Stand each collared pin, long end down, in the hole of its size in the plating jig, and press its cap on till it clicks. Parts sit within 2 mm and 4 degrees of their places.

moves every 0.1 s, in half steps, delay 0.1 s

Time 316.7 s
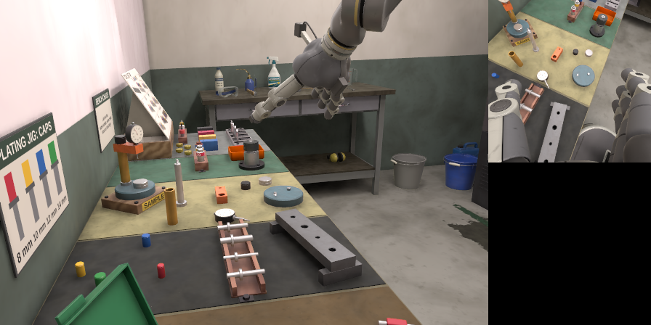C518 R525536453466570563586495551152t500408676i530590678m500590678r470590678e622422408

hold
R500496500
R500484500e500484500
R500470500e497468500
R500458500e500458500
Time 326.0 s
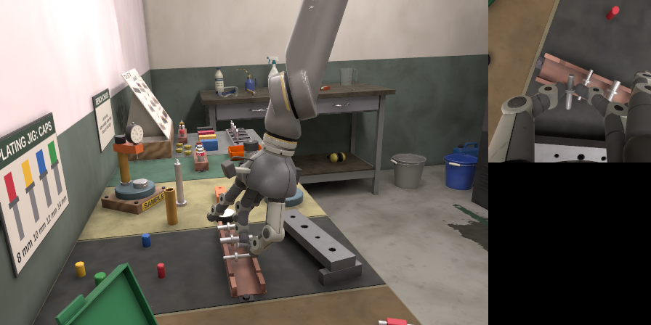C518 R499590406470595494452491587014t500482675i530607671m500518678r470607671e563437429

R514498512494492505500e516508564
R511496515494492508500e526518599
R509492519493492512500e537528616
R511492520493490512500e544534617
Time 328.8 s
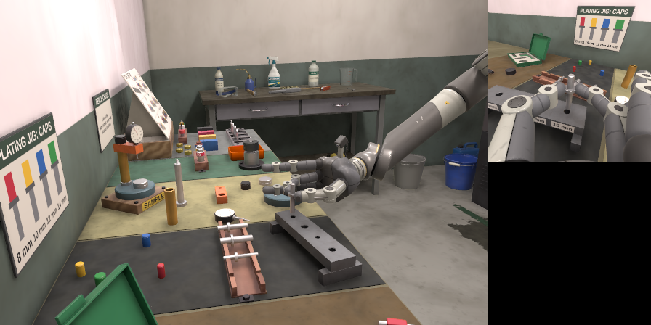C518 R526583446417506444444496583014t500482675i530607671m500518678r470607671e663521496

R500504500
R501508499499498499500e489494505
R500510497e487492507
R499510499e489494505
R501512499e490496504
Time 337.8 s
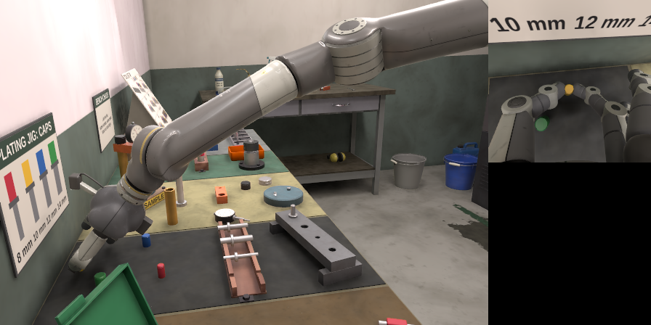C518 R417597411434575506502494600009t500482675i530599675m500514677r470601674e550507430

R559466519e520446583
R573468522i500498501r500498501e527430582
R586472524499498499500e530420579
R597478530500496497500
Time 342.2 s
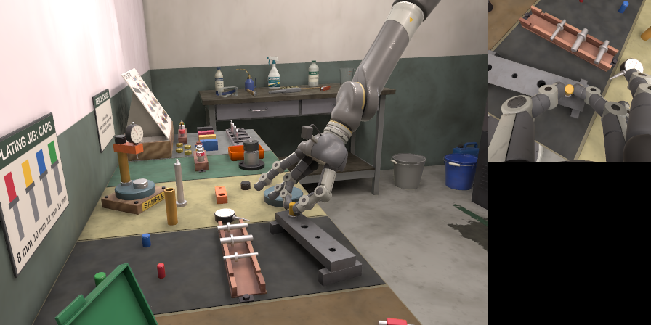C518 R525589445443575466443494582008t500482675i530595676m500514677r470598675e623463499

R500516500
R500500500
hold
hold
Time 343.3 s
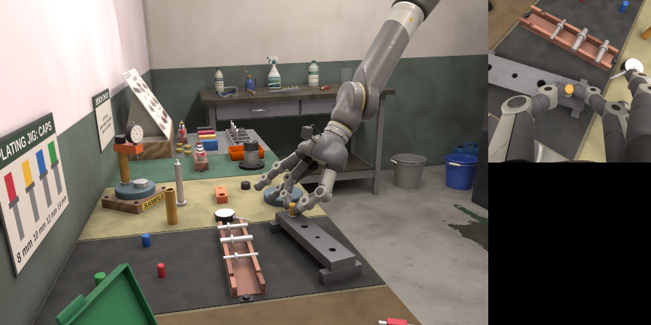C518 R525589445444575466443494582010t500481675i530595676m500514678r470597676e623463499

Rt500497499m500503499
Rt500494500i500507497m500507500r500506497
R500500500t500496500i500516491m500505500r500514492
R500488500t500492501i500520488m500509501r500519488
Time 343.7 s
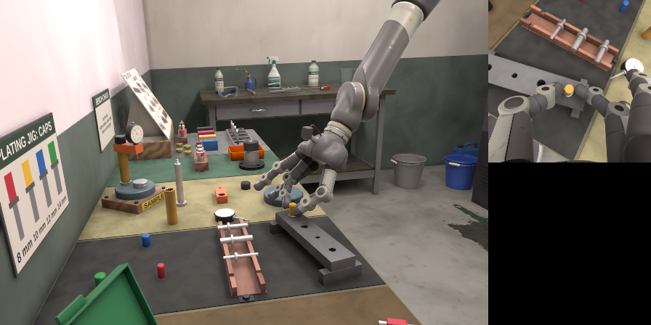C518 R525589445444575466443494582020t500477675i530599675m500520678r470601674e623463499

R500470500t500495501i500518487r500516488
R496468496504496493500i500513490r500513490
R488476490510488485500i500509492m500502500r500508493
R478490482513486482500i500506495r500506495
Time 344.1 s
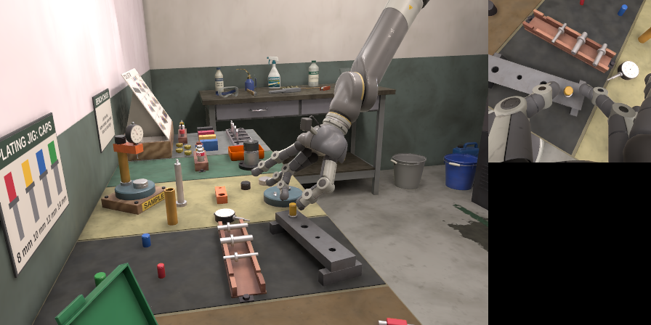C518 R525583445447578467441494581032t500472676i530619661m500527678r470620661e620456496

R475498479515490481500i500504497r500502498
R478500479515490481500r500504496
R474500478513494482500
R471504475512498483500r500504496
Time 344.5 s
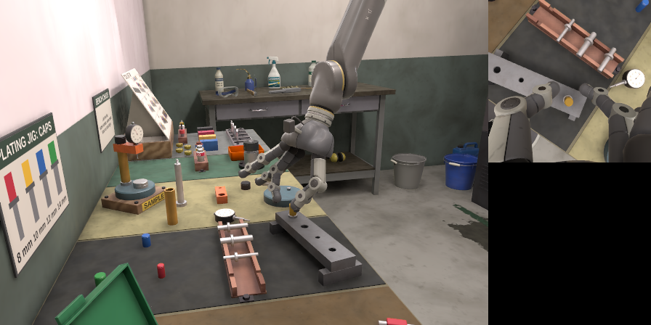C518 R520583440461588472434495575032t500472676i530625657m500527678r470622660e597439478

R470506474512498483500r500503497e416470395
R471506475515498484500e423476391
R471508472515502484500e430484390
R470508471513504485500r500503497
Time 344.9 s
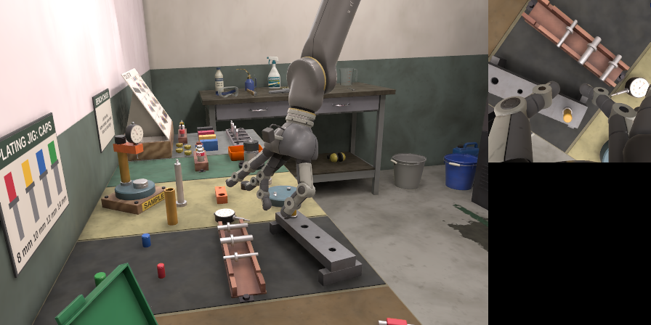C518 R514585435473594480433496574032t500472676i530624657m500527678r470621661e579432456

R471508472513504485500
R470510471513508485500e448506389
R467512468513510482500r500503497e453516394
R466514466513512482500e457526395
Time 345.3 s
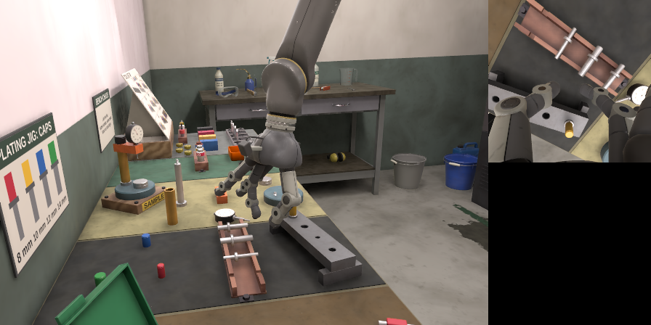C518 R507587428483598489436498577032t500472676i530624657m500527678r470619662e567432432

R463516466515516481500r500503497e460536390
R462516465515520478500r500506495e460548387
R462514465514522476500
R466514469512524478500
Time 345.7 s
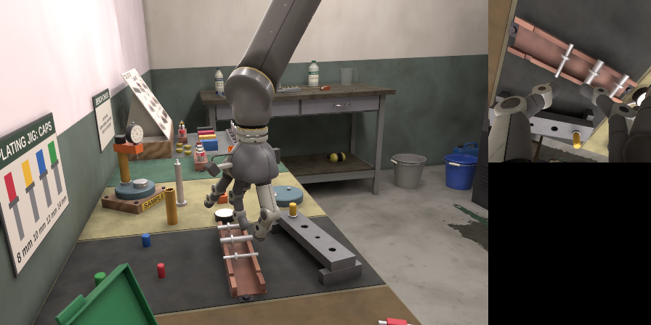C518 R499590421499600500447499585032t500472676i530624657m500527678r470620661e558440409

R472514476509526480500
R477512481509526480500
R481510485508526482500
R484510485505528482500
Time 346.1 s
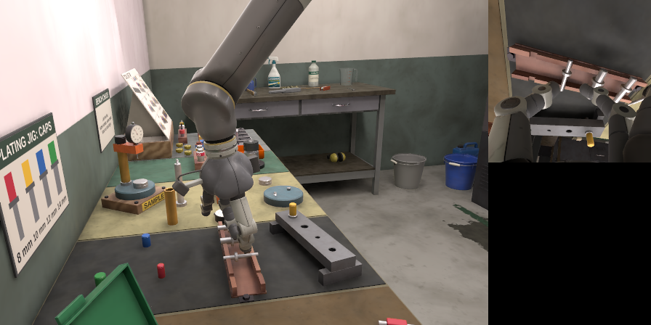C518 R493593416516599506466499594032t500472676i530624657m500527678r470624657e552454396

R489508491502524484500
R492506494502518490500
R496502498500510494500
R499500499500502497500
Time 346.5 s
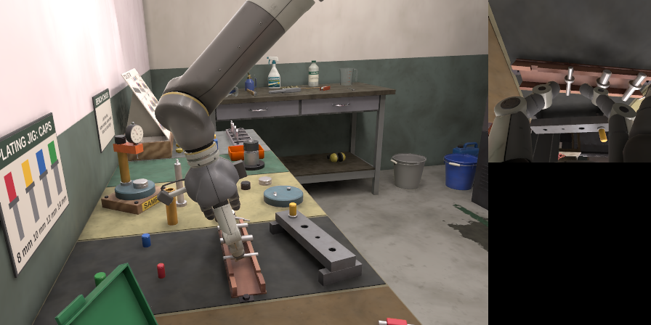C518 R491594414526596505482500598032t500472676i530624657m500527678r470624657e549465394

R500500500
hold
hold
hold
R500514500t500505500m500495500
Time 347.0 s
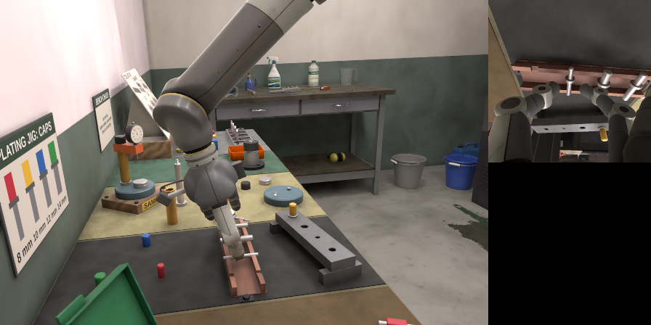C518 R491594414527596505482500598032t500472676i530624657m500527678r470624657e548466394

R500528500
R500532500m500495500
R500526500t500505500m500495500
Rt500505500m500495500
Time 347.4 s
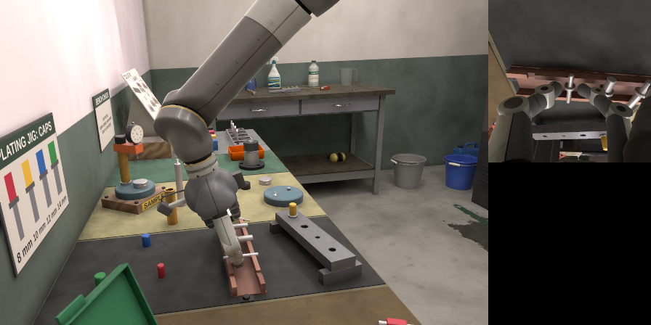C518 R491600414527596505482500598023t500476676i530624657m500522678r470624657e547470394

R501504501m500495500
Rt500505500m500494500
Rt500505500m500500499
Rt500509497i500499501m500486494r500499501
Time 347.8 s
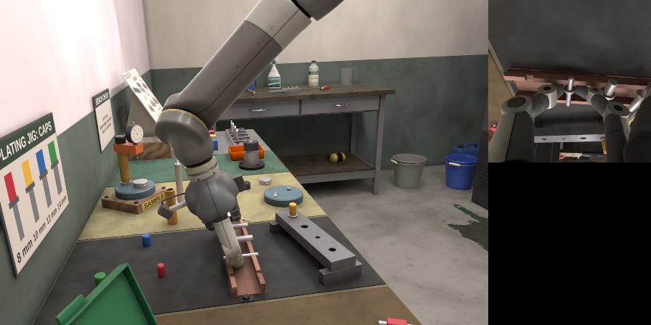C518 R491601414527596505482500598016t500479676i530624657m500518679r470624657e547472395

Rt500517492i500495504m500472486r500495504
Rt500515493i500491508m500474488r500490508
Rt500511495m500480492
R500488500i500492506m500481493r500492506
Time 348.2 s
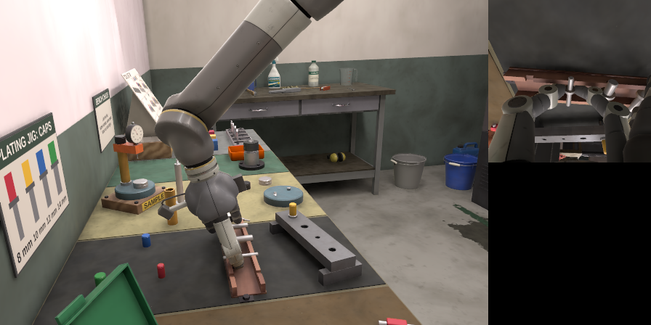C518 R491601414527596505482500598013t500481675i530619662m500517678r470618663e547472395

R500470500499500501500i500492506r500492506
R503460500498508507500i500492506r500492505
R508458503500520514500i500492505r500492505
R513462502499526520500i500496503r500493504
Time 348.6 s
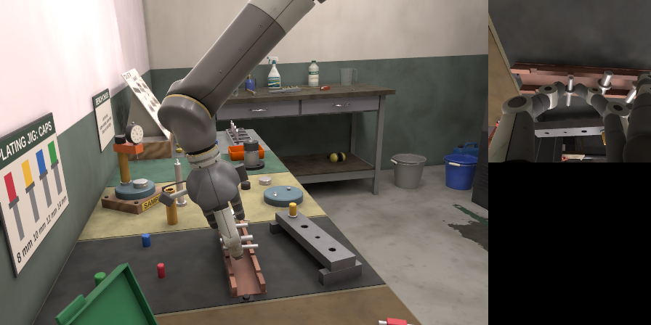C518 R491594414523597503487500599013t500481675i530610669m500517678r470608670e548465395

R516470502499526523500r500492504
R518476502499526523500t500514495i500498501m500477490r500493504
R521478502502526523500t500511496i500501500m500481492r500494503
R523478501505526523500r500495502
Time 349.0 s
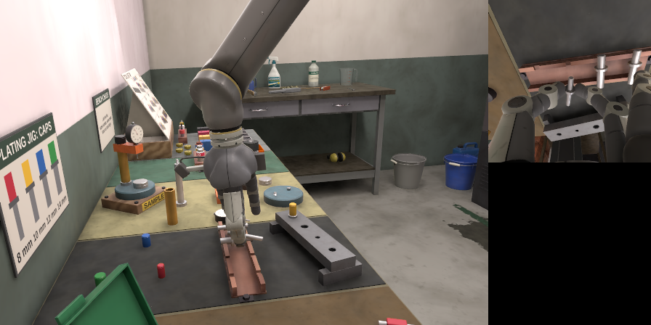C518 R494589414509600500505500600013t500481675i530607671m500517678r470601674e554449394

R525478501505526523500t500514494i500499500m500477490
R528480501506526524500t500516493i500497502m500473488r500497501
R530480502508524526500t500515494i500495503m500475489r500498501
R531482501510522526500t500516493i500495502m500473488
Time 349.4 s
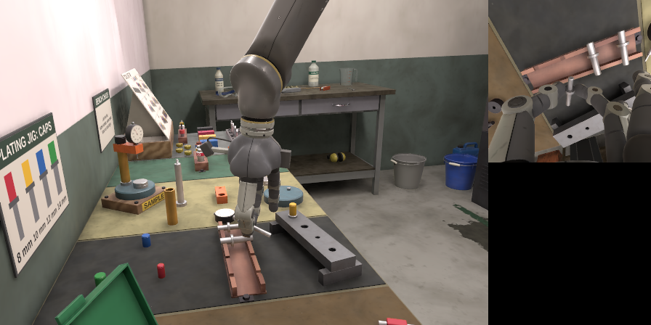C518 R500584415488599504527499596013t500481675i530605672m500517678r470595676e561436391

R534484501510522526500t500511496i500497501m500481492r500498501
R537486501510522526500t500513494i500498501m500477490r500499500
R538486503513520526500t500516493i500496502m500473488
R540488501516518526500t500514494m500477490
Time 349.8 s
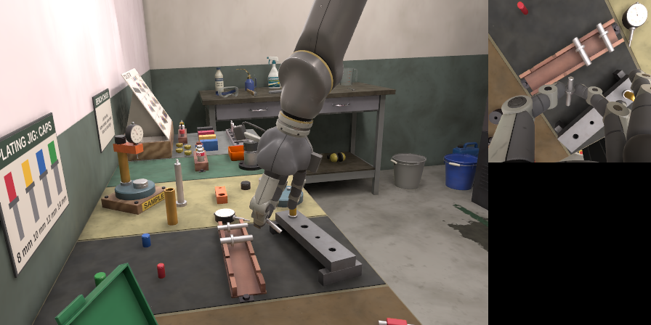C518 R507580415470594516544499590013t500481675i530601674m500517678r470593677e568427390

R541490500518518525500t500516493i500497501m500474488
R542492501519516526500t500519492i500498501m500470485r500501500
R542494501520514528500t500521491i500498500m500466483
R542498501520512528500t500523489m500463480
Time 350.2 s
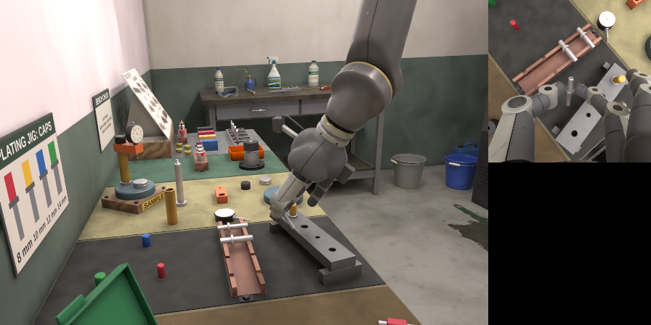C518 R515578416457585530554498584012t500481675i530596676m500517678r470594676e572424386

R542500501522510526500t500525488m500462479
R540502501523508528500
R537506501523506528500m500462479
R537510501523504528500
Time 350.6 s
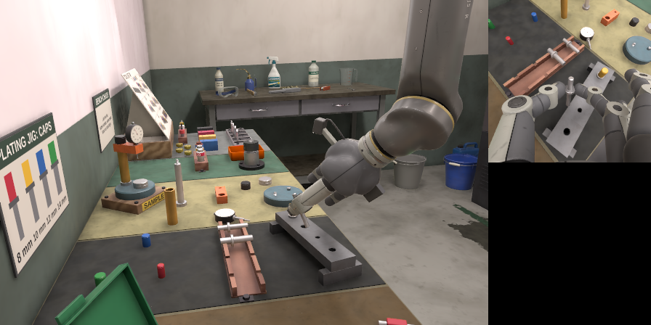C518 R526577417442566548562498579012t500482675i530595676m500517678r470594676e570432373

R532512502526502528500
R528514501526500528500
R525518501525496529500
R520520501522494526500
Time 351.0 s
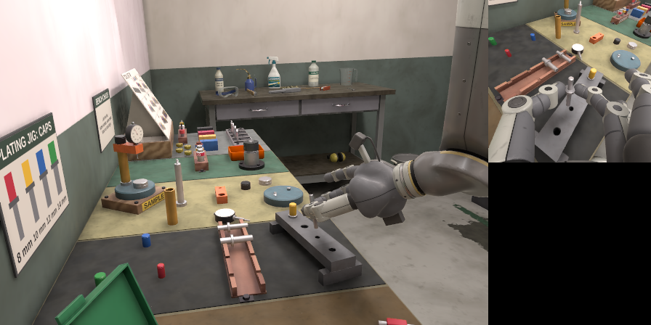C518 R533579417431543558563497578012t500482675i530595676m500517678r470594676e570451352

R513522502518494519500
R507518502511496512500t500522490i500499501m500465481
Rt500517493i500497502m500472487r500497501
R501502501t500511496i500495502m500480492r500496502
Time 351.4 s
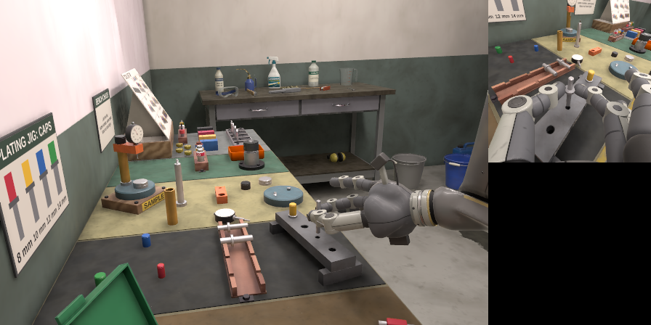C518 R535582418424528559560496580012t500482675i530594676m500517678r470594676e575473338

Ri500498501m500482493r500498501
Rt500511496
R500502500i500503499m500481492r500502499
R499506501
R499510501497502500500
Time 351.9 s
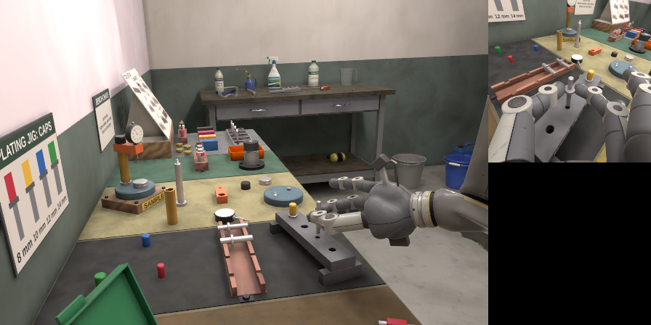C518 R535583418424528559560496580013t500481675i530592677m500517678r470592678e575474338

R499510501
R500510500
R501510501
R500510500
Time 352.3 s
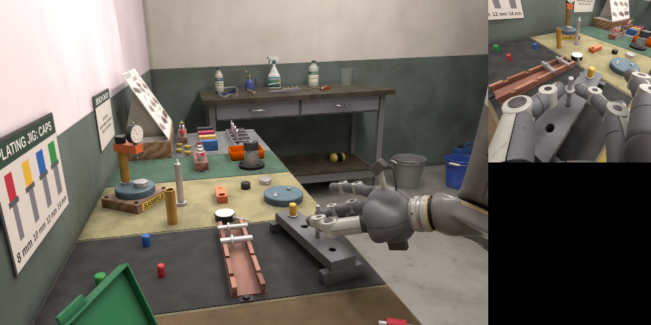C518 R535585418424528559561497579013t500481675i530593677m500517678r470593677e575475338

R500510500
R501510501
R500510500
R500510500e494510505
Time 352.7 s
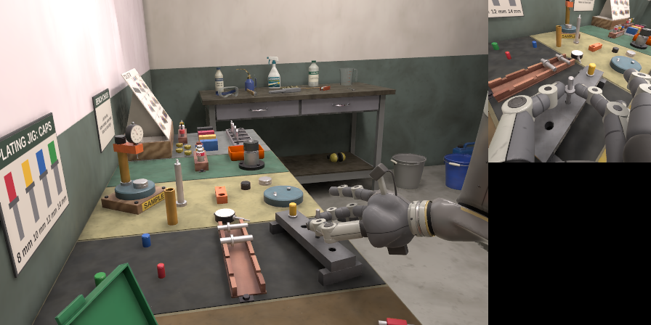C518 R535587418424528559561497579013t500481675i530594677m500517678r470593677e575478338

R500510500
R500508500
R500508500
R500510500
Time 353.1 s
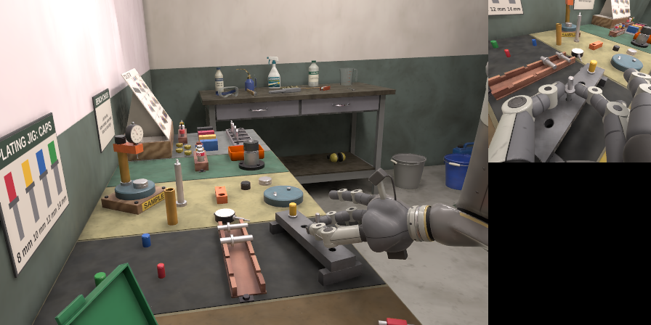C518 R535590418424528559561497579013t500481675i530594677m500517678r470593677e574480338

R500510500
R500510500
R500510500
hold
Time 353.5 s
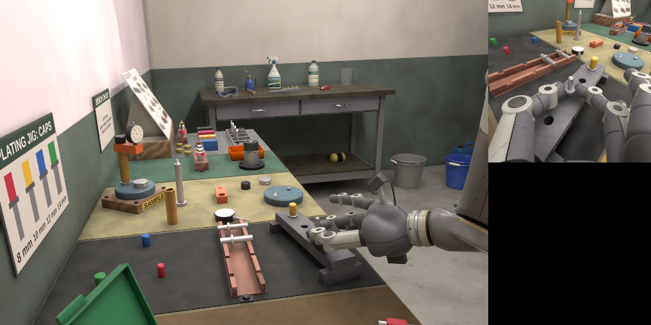C518 R535592418424528559561497579013t500481675i530594677m500517678r470593677e574482338

R501502501
hold
hold
Rt500508497m500486495r500501500
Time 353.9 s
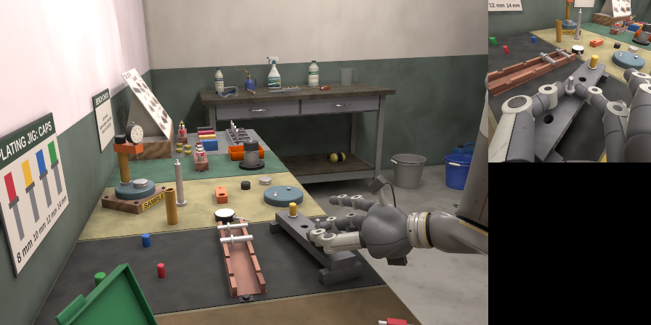C518 R535593418424528559561497579013t500481675i530594677m500517678r470593677e574483338

R499498501t500503499m500495498r500501500
Rt500499500m500501500r500499500
Rt500498500m500502500r500499500
Rt500497500m500503500
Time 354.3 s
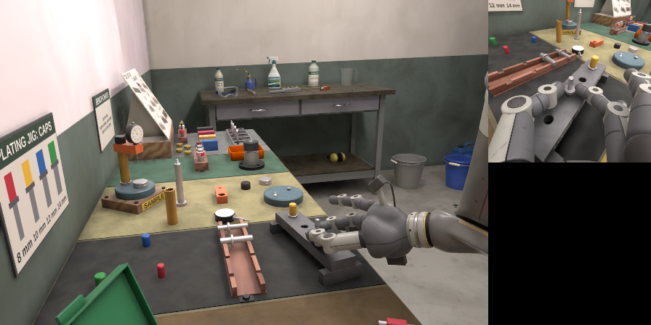C518 R535592418424528559561497579015t500480676i530594677m500518678r470594677e574483338

Rt500496500m500504500
Rt500494500i500515492m500505500r500515493
R500488500t500496500i500517491r500517491
R501470499i500517491r500517491
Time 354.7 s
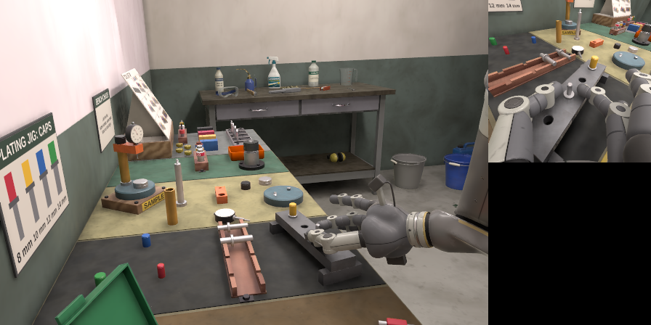C518 R535592418424528559561497579025t500475676i530600674m500523678r470600674e574483338

R487452498497496497500i500516489r500516489
R463438496493490490500i500514489r500514489e485400536
R435446495492486486500i500511491r500510491e471388563
R410466491492484483500r500507494
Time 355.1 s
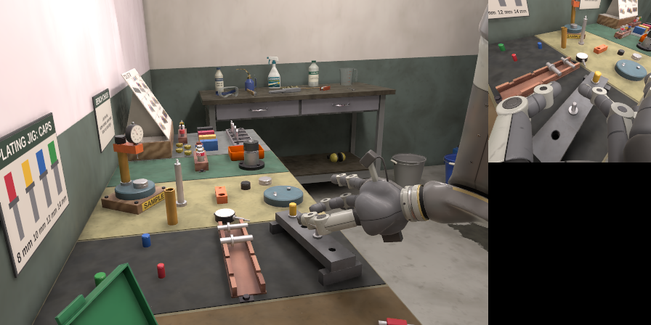C518 R531582417423532556558497582027t500474676i530617663m500524678r470617663e573469341

R397484487493484484500
R393494485492486486500i500501499
R394504487492488486500
R394510487495488486500
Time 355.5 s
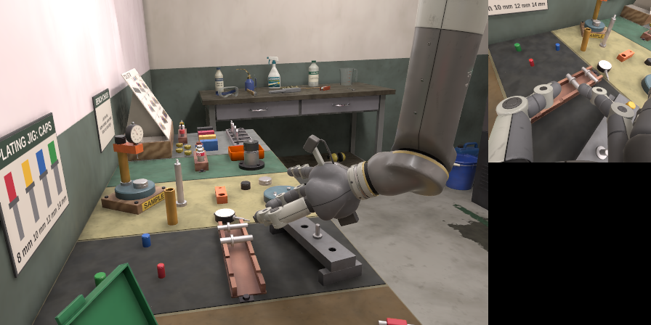C518 R509578414422544545548495588027t500474676i530624657m500524678r470625657e567452357

R396514485495488486500
R396518485493488487500
R397524487495486486500
R400528487495486486500
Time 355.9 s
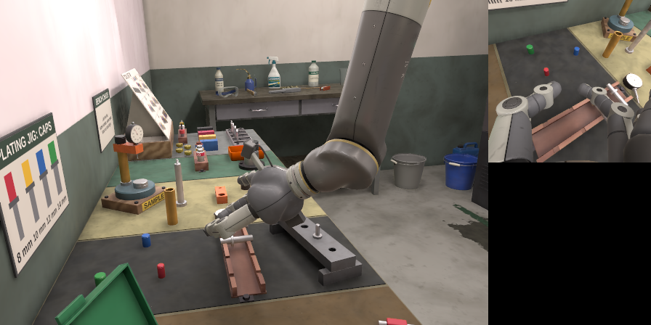C518 R483582411424555535539494592027t500474676i530624657m500525678r470625657e562450367

R401534485495486483500
R406538484495484480500
R427538489495486483500
R456536494496490487500
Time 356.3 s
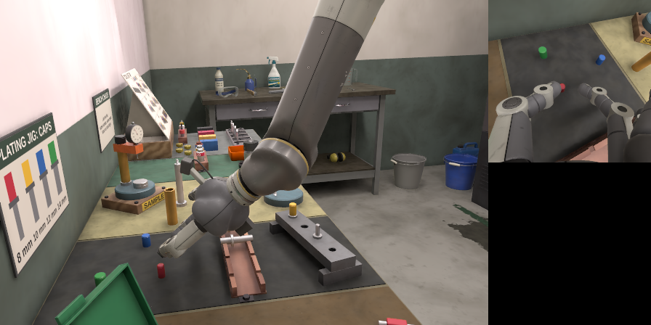C518 R461590407429565526527492596028t500474676i530624657m500525678r470625657e556457375

R480526497496494493500
hold
hold
R501500499
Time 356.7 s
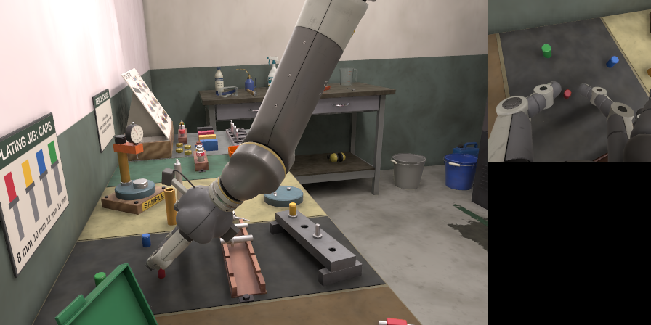C518 R457595407431569522524492597028t500474676i530624657m500525678r470625657e553461379

hold
hold
R500516500t500505500m500494500
R500530500
R500534500t500505500m500494500
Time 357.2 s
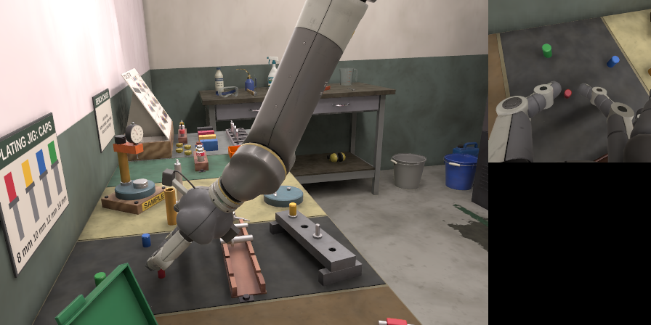C518 R457596407431569522523492597026t500474676i530624657m500524678r470625657e552462380

R500526500t500505500m500494499
R503514500t500505500m500494499
Rt500505500m500494500
R500500500t500502500m500499500
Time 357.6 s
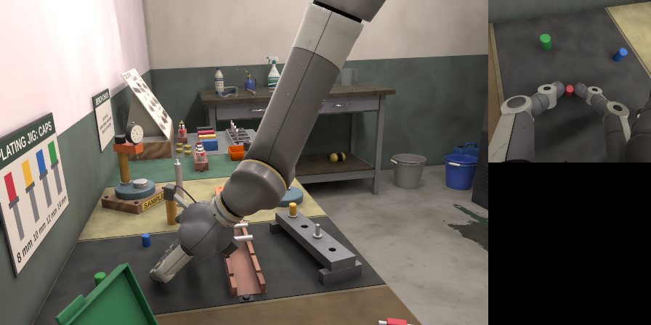C518 R457602407431569522523492597013t500480676i530624657m500516678r470625657e551467380

Rt500508496i500497502m500486494r500497502
Rt500518492i500493506m500472485r500493506
Rt500525487i500492506m500462477r500493506
R501496501i500492506m500464479r500492506
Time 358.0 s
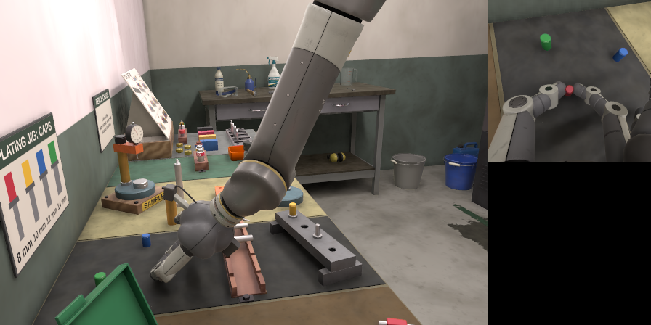C518 R457602406431569522523492597008t500483675i530622659m500514677r470622659e551467380

R501482501t500519492i500492506m500470485r500492506e506486492
R507464502t500513495i500492505m500478490r500492506
R532452502501504499500t500509497i500492505m500483493r500492505
R562448508501508499500i500492505r500492505
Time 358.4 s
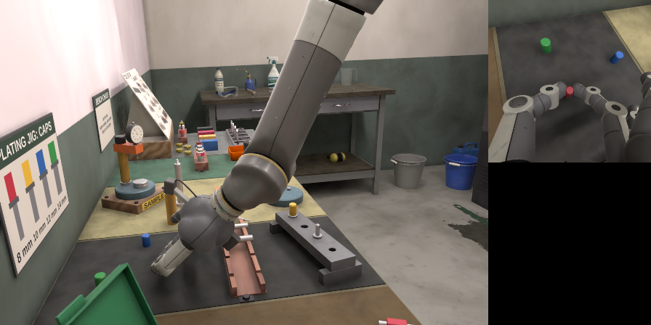C518 R458597407431569522523493597007t500484675i530612667m500514677r470613667e552463379

R582454511500508500500t500511496i500492505m500481492r500492505
R593464514500508500500t500514494i500492504m500477490r500492505
R597474516500508500500t500517492i500492504m500474487r500492504
R597478513500506500500t500519491i500493504m500470485r500495502
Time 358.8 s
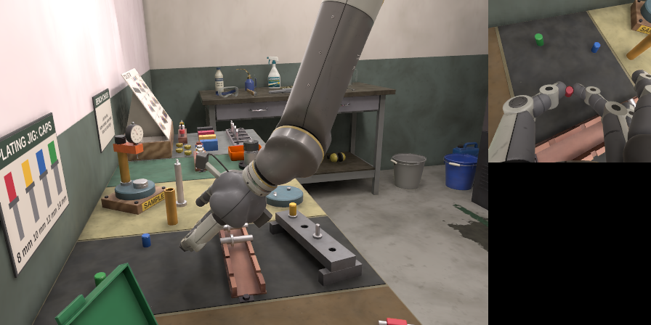C518 R475587409433569526529492595007t500483675i530602672m500514677r470603673e558449378

R599480515500506500500t500522490i500495503m500467482r500497501
R597480516500506500500t500523488m500464479r500496501e523464492
R599484515501506499500e522470491
R599486515501506499500t500523489e517476495
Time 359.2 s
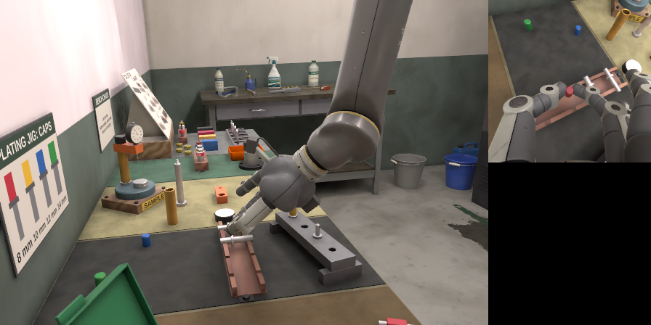C518 R496582413433569529533493594006t500484675i530596676m500513677r470597675e563439378

R599488515500508500500
R599492515500508500500
R596496515500508500500
R590498514500508500500
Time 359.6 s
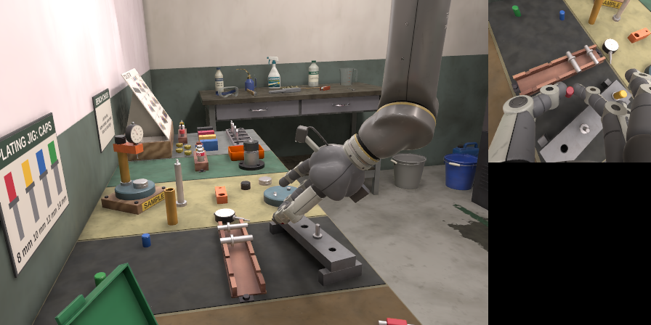C518 R519580416435569532537492592006t500484674i530595676m500513677r470594676e566434377

R568504511500508500500
R542510507501506499500
R520508503t500520491i500499500m500466482r500500501
Rt500515494i500496501m500474487r500497502
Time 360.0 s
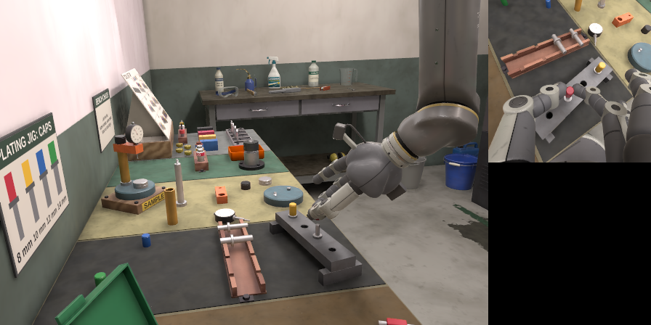C518 R534580419437569536542492590006t500484674i530595676m500513677r470594676e566436375

Rt500510496i500495502m500482492r500496502
Rt500509497i500498501m500483493r500498501
Ri500501500
R497504500499500501500r500502499
